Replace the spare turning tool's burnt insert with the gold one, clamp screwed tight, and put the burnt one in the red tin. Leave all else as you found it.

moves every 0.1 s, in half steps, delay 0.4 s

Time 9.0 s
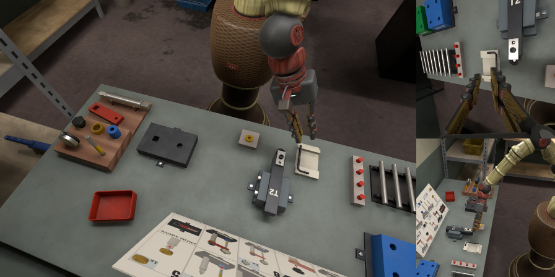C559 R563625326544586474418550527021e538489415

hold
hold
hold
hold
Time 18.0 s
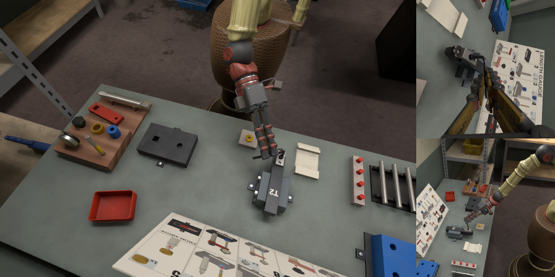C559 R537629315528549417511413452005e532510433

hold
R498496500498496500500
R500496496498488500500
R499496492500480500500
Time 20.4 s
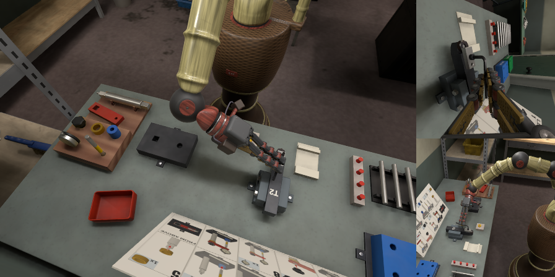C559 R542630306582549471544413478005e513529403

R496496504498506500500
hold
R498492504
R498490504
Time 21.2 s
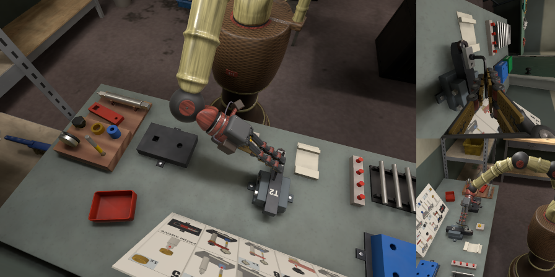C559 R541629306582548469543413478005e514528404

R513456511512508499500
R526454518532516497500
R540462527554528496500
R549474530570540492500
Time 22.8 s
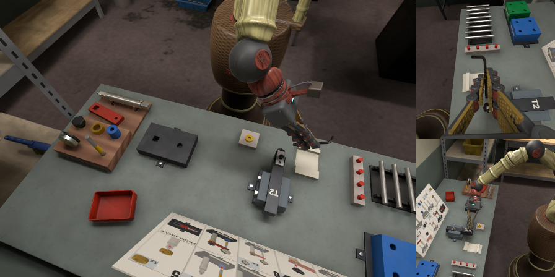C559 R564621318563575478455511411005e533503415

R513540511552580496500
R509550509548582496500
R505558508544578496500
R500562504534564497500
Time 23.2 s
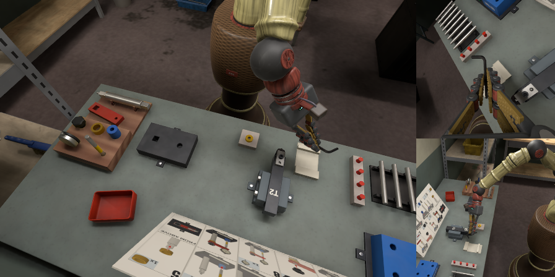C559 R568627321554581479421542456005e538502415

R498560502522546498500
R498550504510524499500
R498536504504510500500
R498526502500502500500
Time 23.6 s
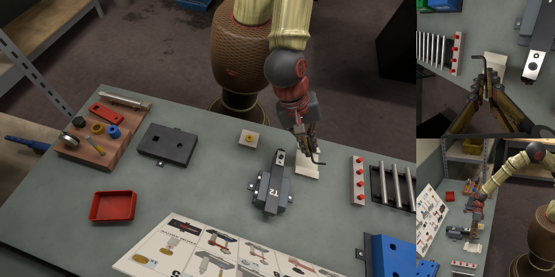C559 R570637322547586478413549509005e540503412

R498522504
R500514504
hold
R498496502
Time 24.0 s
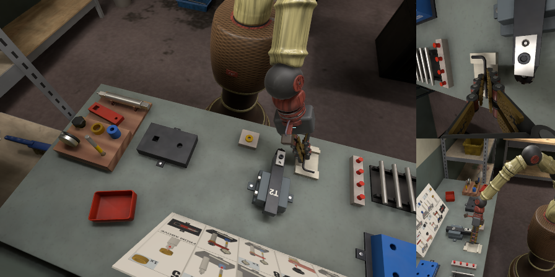C559 R570647322544587478417549526005e541508408

hold
hold
hold
R500496502500500500512
hold
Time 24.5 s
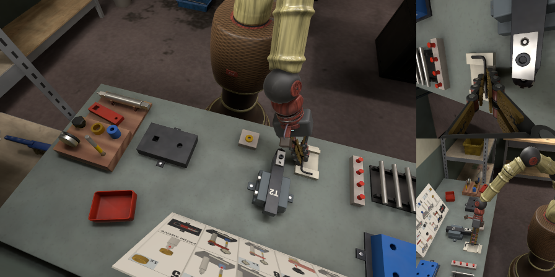C559 R570650322544587478416549526005e541510406

hold
hold
hold
hold
R498498504
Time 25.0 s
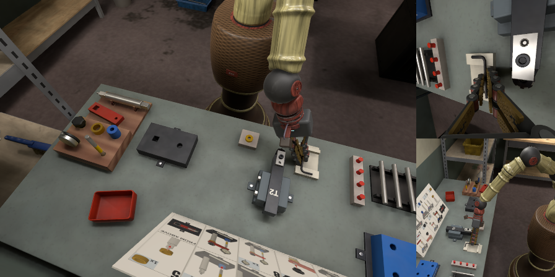C559 R570650322544587478416548526008e542510406

hold
hold
hold
R498494504
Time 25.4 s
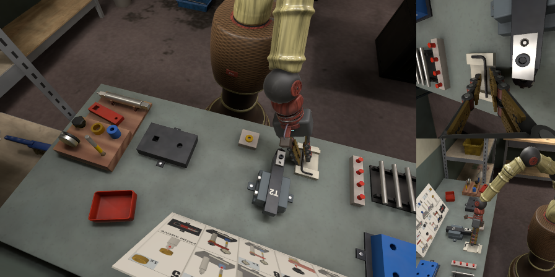C559 R570650322544587478416549526018e542510406

R493482507
R487466507500498500500
R482446505498488504500
R482434503501476508500
R484426499501460518500
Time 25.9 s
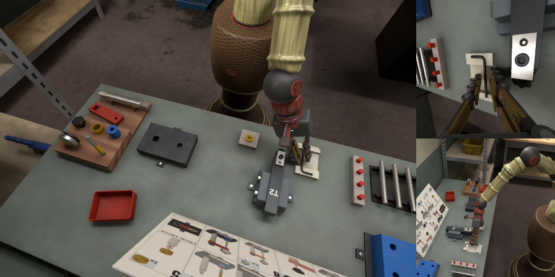C559 R569650322544587478416548526018e541509406

R484428495504450528500
R477438490505450536500
R467450489507458542500
R452466482506464544500
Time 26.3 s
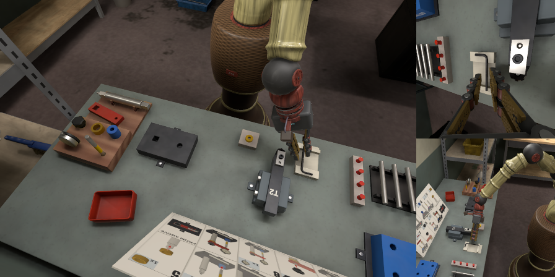C559 R567642323543588481414546519018e540505410

R444480475504470546500
R440498473501480536500
R448504474500488526500
R465504487
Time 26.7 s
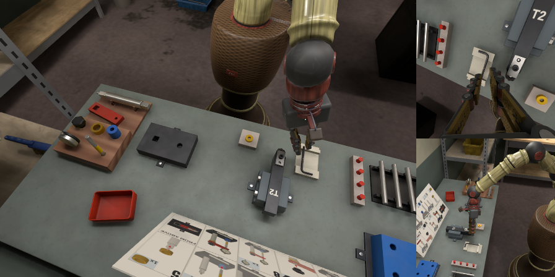C559 R561629320523597497403522489018e545502410

hold
R498498504
hold
hold
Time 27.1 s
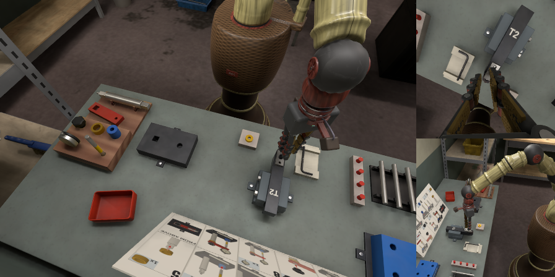C559 R550629315501600500403501477018e546505406

hold
R498510502500500500504
R496520502
R496526504
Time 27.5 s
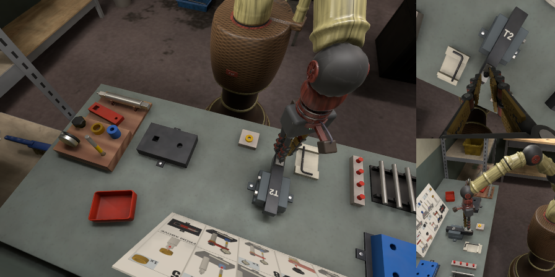C559 R549629315500600500403501477018e546505406

R498516502
R498508504
hold
hold
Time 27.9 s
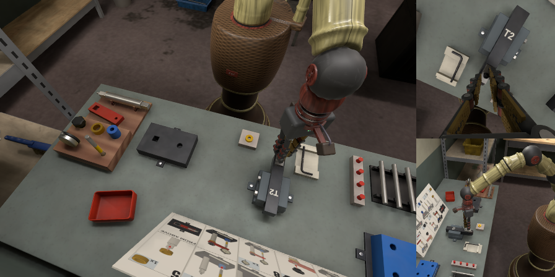C559 R549632315500600500403500477018e546507404

hold
hold
hold
R500496502500500500487
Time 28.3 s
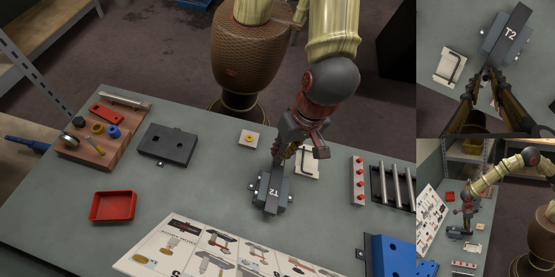C559 R549634315500600500403500477022e546507404

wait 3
R498496504
hold
hold
R498496500498500500497
R498496500498476500500
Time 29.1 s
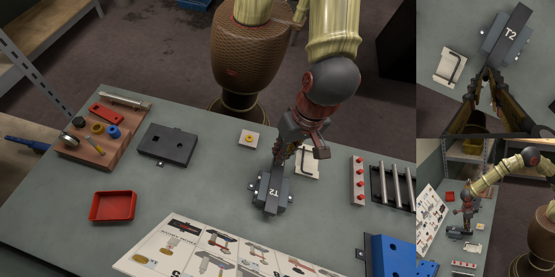C559 R549634315500600500403501477012e546508404

R498496500498436500500
R498496500498402500500
R498496500498388500500
R498496500498386500500
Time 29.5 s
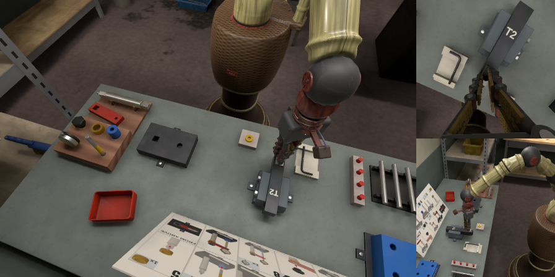C559 R549634315500600500403501476010e546507404

R498496500498386500500
R498496500498386500500
R498496498498386500500
R498496498498386500500
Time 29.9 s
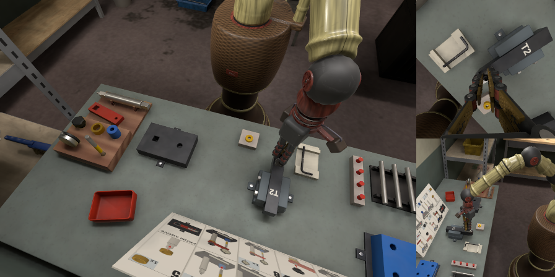C559 R549634315500600500437500422010e546508404

R498496498498386500500
R498496498498386500500
R498496498498386498500
R498496498498386498500
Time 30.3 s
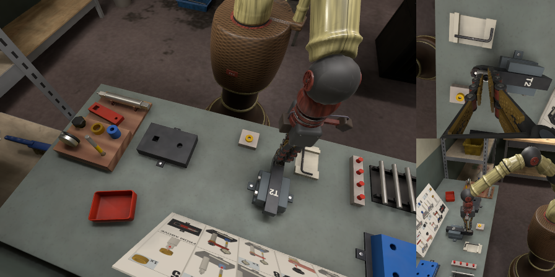C559 R549634315500600500509500400010e546508404

R500496498498386500500
R500496498498386500500
R500496498498386500500
R500496498498386500500
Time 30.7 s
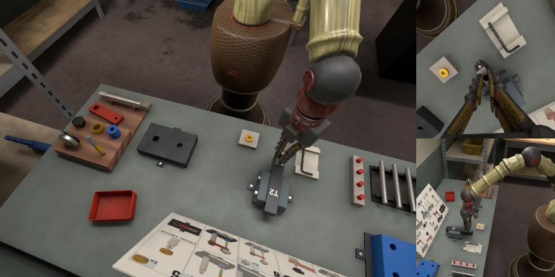C559 R549634316500600500576500435010e546508404

R500496498498386500500
R500496500498386500500
R500496500498386500500
R500496500498386500500
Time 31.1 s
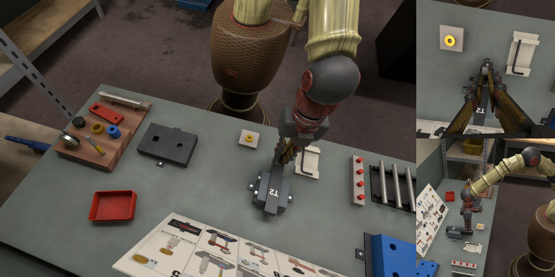C559 R549634315500600500600500507010e546508404

R500496500500386500500
R500496500500386498500
R500496502498386498500
R500496502498388498500
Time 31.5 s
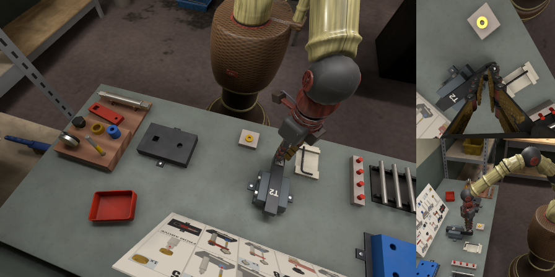C559 R549634315500600500566500575010e546508404

R500496502498386500500
R500496502498386500500
R500496502498388500500
R498496502498412500500
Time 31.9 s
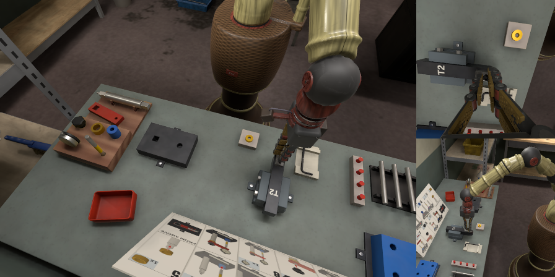C559 R549634315500600500495500600010e546508404

R498496502498452500500
hold
hold
hold
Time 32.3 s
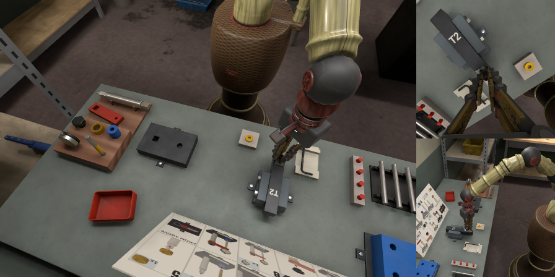C559 R549634315500600500427500568010e546508404

R498496502500500500512
hold
hold
hold
hold
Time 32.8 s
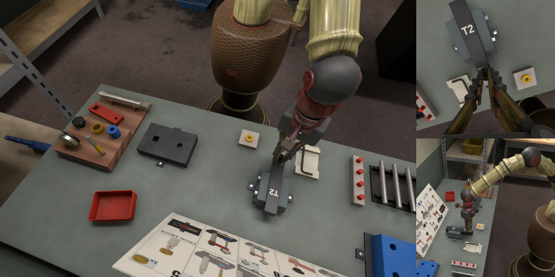C559 R549634315500600500419500558010e546508404

hold
hold
hold
R500496504500524500500
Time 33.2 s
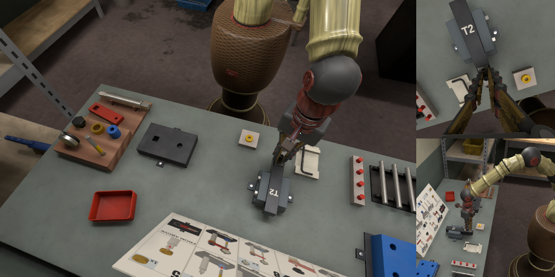C559 R549634315500600500419500558016e546508404

R500496502500566500500
R498496502500598500500
R498496502500610500500
R498496504500612500500
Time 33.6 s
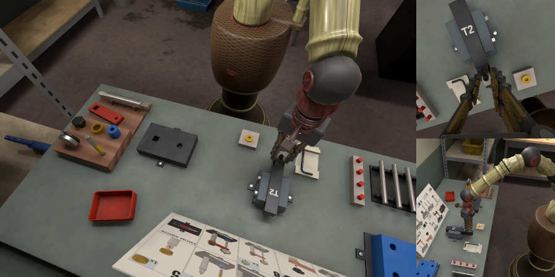C559 R549634315500600500419500558022e546508404

R500496504500614500500
R500496502500614500500
R500496502500614500500
R498496502500612500500
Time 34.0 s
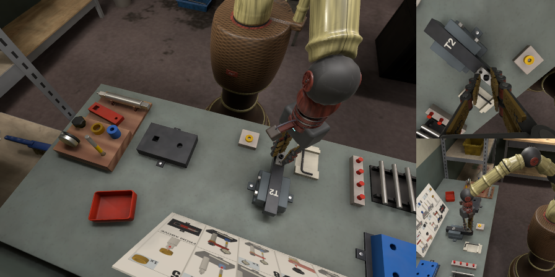C559 R549634315500600500462500593022e546508404

R498496504500612500500
R498496504500612500500
R498496502500614500500
R498496502500614500500
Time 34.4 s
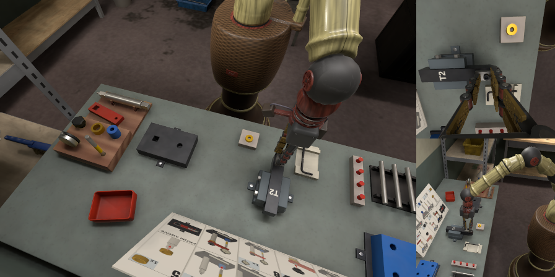C559 R549634315500600500548500588022e546508405

R500496502500614500500
R500496504500612500500
R500496504500612500500
R498496502500612500500
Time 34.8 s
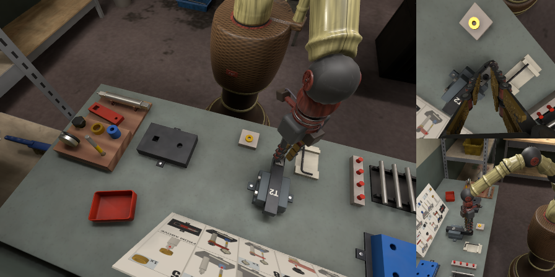C559 R549634315500600500596500529022e546508405

R498496502500614500500
R498496502500614500500
R498496504500614500500
R500496504500612500500
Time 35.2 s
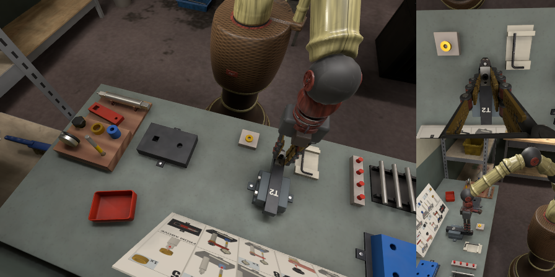C559 R549634315500600500589500454022e546508405

R500496504500612500500
R500496502500612500500
R498496502500614500500
R498496502498614500500
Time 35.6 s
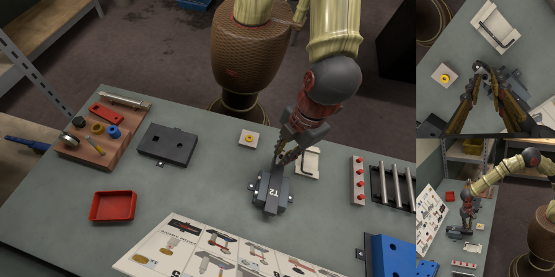C559 R549634315500600500531500405022e546508405

R498496504498612500500
R500494504500612500500
R500496504500612500500
R500496502500590500500
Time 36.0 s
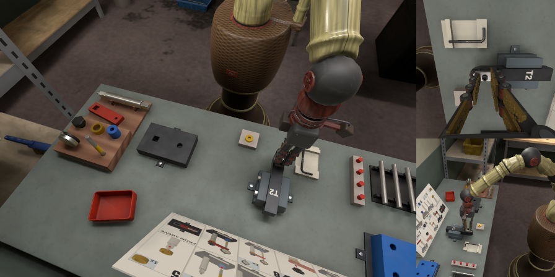C559 R549634315500600501455500411022e546509405

R498498502500548500500
R498496502500516500500
Re499498486
hold
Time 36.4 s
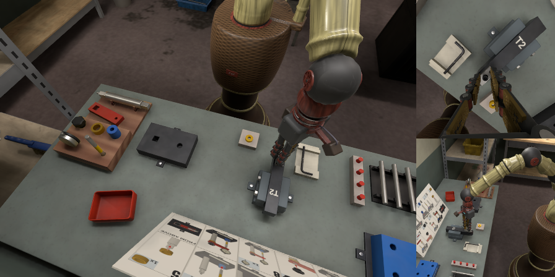C559 R549634315500600500409500459022e546508405

Re499500488
hold
hold
hold
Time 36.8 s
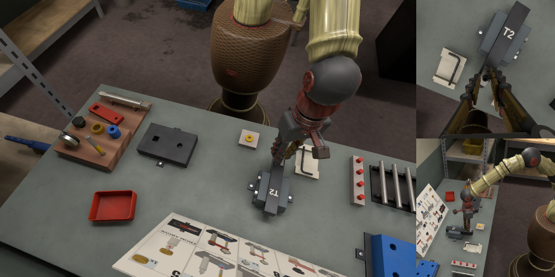C559 R549634315500600500402500480022e546508404

hold
hold
hold
R500494502
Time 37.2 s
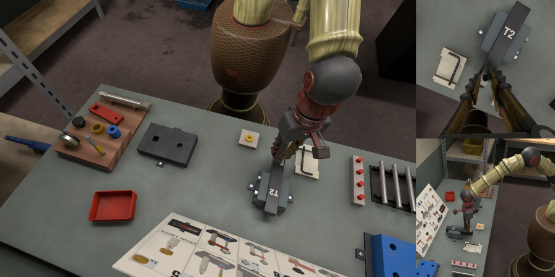C559 R549634315500600500402500479022e546508404

hold
hold
hold
R498496504500500500487
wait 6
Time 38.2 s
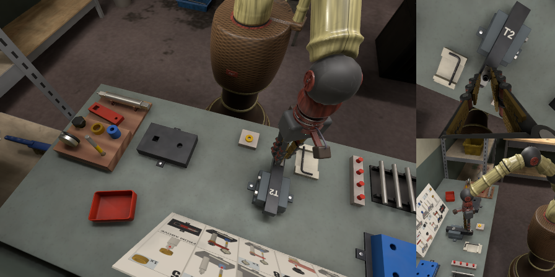C559 R549634315500600500402500479022e546508404

hold
R498496502498492500497
R498496502498456500500
R498496502500416500500
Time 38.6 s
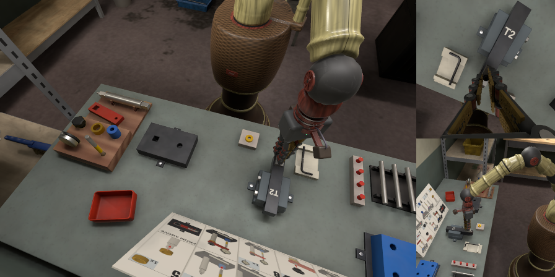C559 R549634315500600500402500479011e546508404

R498496502500392500500
R496496500500388500500
R496496500498386500500
R496496498498386500500
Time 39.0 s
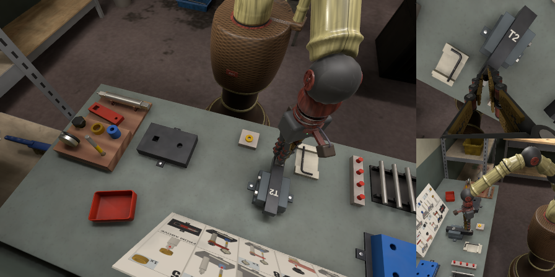C559 R549634315500600500408500462010e546507404

R498496498498386500500
R498496498498386500500
R498496498498386500500
R498496498498386500500
